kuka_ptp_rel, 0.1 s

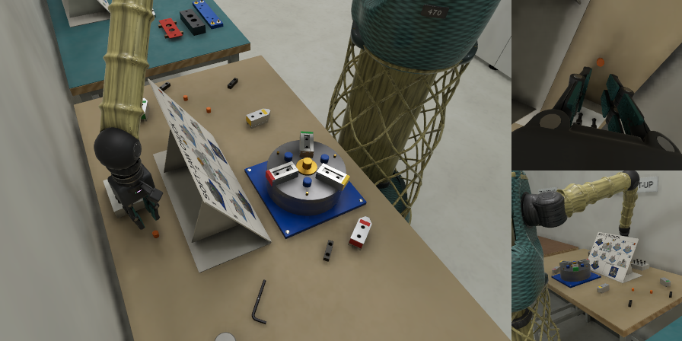R joints 114 46 18 79 128 45 -51, 778 -580 66, 0 0 -100, 84 -55 0, 29. Torso joints 803. Base. Camera 1194 -179 832, -62 -18 -76, -28 96 1

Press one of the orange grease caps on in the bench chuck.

PTP_REL {A1 0.04, A2 -0.02, A3 -0.07, A4 0.19, A5 -0.09, A6 -0.15, A7 0.16}
